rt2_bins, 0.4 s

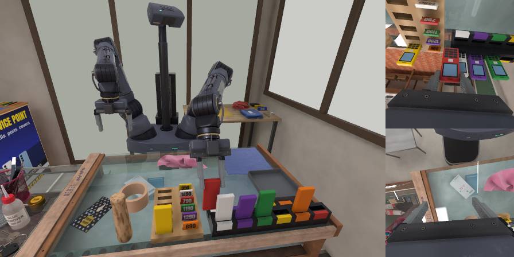R 387 -183 1101, 0 0 -100, 0 100 0, 110. L 716 172 1071, 57 3 -82, -6 100 0, 45. Base. Camera 1100 83 1405, -91 8 -40, 8 100 2

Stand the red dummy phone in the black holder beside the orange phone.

0 128 128 128 128 128 128 0 124 190 128 128 128 128 161 128 128 128
